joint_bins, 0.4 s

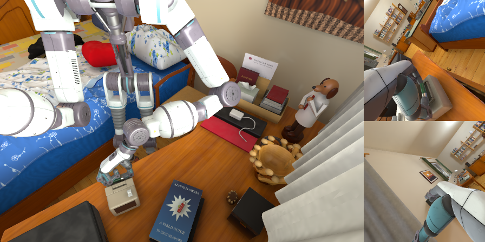R joints 33 -2 2 120 10 -45 66, 763 -148 584, 75 66 -2, 63 -71 31, 119, tips 21 -14 152, 30 130 154, 6 130 155. L joints 32 40 -58 119 25 -55 -7, 499 30 64, 31 12 -94, -39 92 -1, 25, tips 24 -28 133, 25 -90 135, 9 -56 78. Torso joints 559. Camera 850 250 833, -67 6 -74, 3 100 5

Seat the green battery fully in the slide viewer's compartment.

128 128 128 127 128 128 128 255 128 128 128 128 128 128 128 128 128 127 127 127 124 127 131 127 21 128 128 128 128 128 128 128 128 128 128
